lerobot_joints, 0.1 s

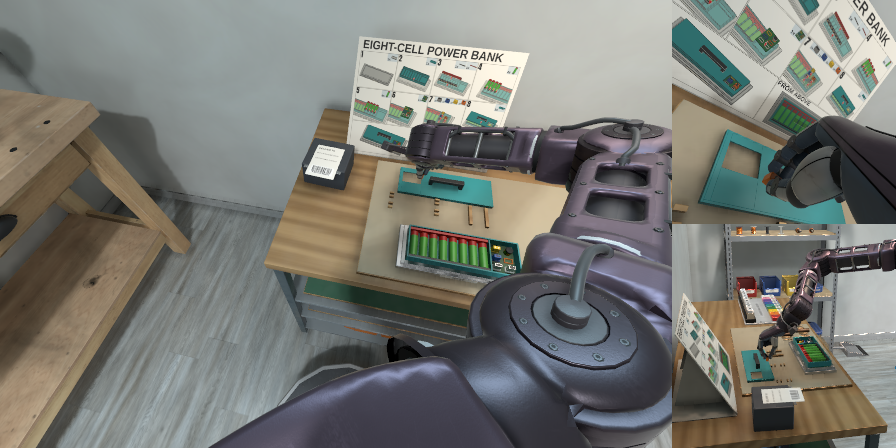R joints 65 74 -91 98 36 -72 103, 457 -459 86, 1 -6 -100, 48 -87 6, 4, tips 13 31 105, 20 47 106, 5 48 105, -8 34 48, -18 35 43. Torso joints 704. Base. Camera 113 -36 612, 49 -25 -84, -46 -89 0
{"j1.pos": 65.1, "j2.pos": 73.8, "j3.pos": -90.6, "j4.pos": 98.4, "j5.pos": 36.1, "j6.pos": -72.3, "j7.pos": 103.1, "grip.pos": 5, "thumb_x.pos": 12.7, "thumb_y.pos": 31.3, "thumb_z.pos": 104.8, "index_x.pos": 20.5, "index_y.pos": 47.5, "index_z.pos": 105.5, "middle_x.pos": 4.8, "middle_y.pos": 47.6, "middle_z.pos": 105.4, "ring_x.pos": -8.1, "ring_y.pos": 34.3, "ring_z.pos": 48.1, "little_x.pos": -18.2, "little_y.pos": 35.0, "little_z.pos": 43.3, "t1.pos": 704.2, "forward.pos": 0.0, "left.pos": 0.0, "turn_left.pos": 0.0}

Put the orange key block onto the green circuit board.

{"j1.pos": 60.8, "j2.pos": 84.1, "j3.pos": -92.1, "j4.pos": 110.0, "j5.pos": 30.0, "j6.pos": -68.8, "j7.pos": 105.1, "grip.pos": 0, "thumb_x.pos": 13.8, "thumb_y.pos": 41.8, "thumb_z.pos": 100.6, "index_x.pos": 19.1, "index_y.pos": 41.4, "index_z.pos": 103.6, "middle_x.pos": 4.6, "middle_y.pos": 42.3, "middle_z.pos": 103.1, "ring_x.pos": -8.2, "ring_y.pos": 34.4, "ring_z.pos": 48.1, "little_x.pos": -18.0, "little_y.pos": 35.0, "little_z.pos": 43.1, "t1.pos": 704.2, "forward.pos": 0.0, "left.pos": 0.0, "turn_left.pos": 0.0}
